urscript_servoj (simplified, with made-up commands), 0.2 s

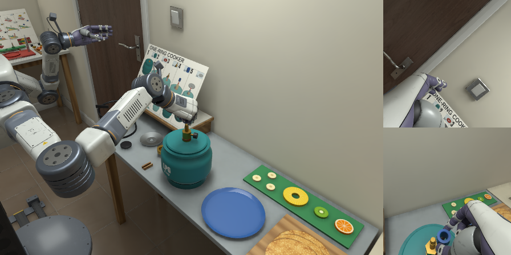R joints 101 92 -89 115 -113 65 -98, 522 -462 292, 34 33 -88, 71 -71 1, 11, tips 16 28 125, 15 64 126, 6 44 68, -10 41 61, -21 40 55. L joints 43 18 -25 137 3 -81 115, 543 85 458, 66 -75 -3, -75 -66 -8, 96, tips 15 12 123, 21 -106 124, 4 -106 125, -13 -107 122, -28 -104 102. Torso joints 631. Base. Camera -53 -1090 820, 57 60 -56, 73 -68 2
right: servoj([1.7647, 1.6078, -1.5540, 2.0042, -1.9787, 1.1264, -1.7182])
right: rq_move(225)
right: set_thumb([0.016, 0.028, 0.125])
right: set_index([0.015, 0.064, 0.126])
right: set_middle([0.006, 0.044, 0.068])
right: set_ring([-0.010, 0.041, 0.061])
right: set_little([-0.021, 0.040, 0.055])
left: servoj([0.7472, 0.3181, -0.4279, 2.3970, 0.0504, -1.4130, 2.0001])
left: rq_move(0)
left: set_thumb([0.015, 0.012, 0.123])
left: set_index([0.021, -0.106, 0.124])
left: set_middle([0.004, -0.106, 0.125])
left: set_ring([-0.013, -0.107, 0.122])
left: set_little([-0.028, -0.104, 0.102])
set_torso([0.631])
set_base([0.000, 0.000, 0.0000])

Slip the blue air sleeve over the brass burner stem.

right: servoj([1.7420, 1.5586, -1.5661, 2.0062, -2.0393, 1.1195, -1.6563])
right: rq_move(255)
right: set_thumb([0.017, 0.034, 0.123])
right: set_index([0.016, 0.056, 0.124])
set_base([0.000, 0.000, 0.0001])
